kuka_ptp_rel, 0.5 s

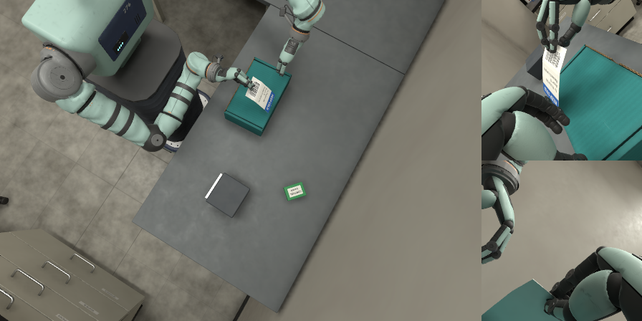R joints 54 11 -76 101 -20 -110 121, 482 80 977, 91 5 -42, 42 2 91, 0, tips 13 32 104, 17 41 105, 3 43 105. L joints 62 57 -44 82 131 -89 -31, 539 212 950, 1 0 -100, -7 100 0, 36, tips 13 -15 104, 18 -64 105, 3 -64 106. Torso joints 248. Base. Camera 655 -284 1888, -8 14 -99, 87 49 0

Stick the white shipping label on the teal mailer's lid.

R: PTP_REL {A1 0.64, A2 -5.36, A3 0.41, A4 -6.04, A5 -0.17, A6 -1.00, A7 0.75}
L: PTP_REL {A1 0.08, A2 0.01, A3 -0.01, A4 0.04, A5 0.01, A6 -0.02, A7 0.09}
L: GRIP(36.7)
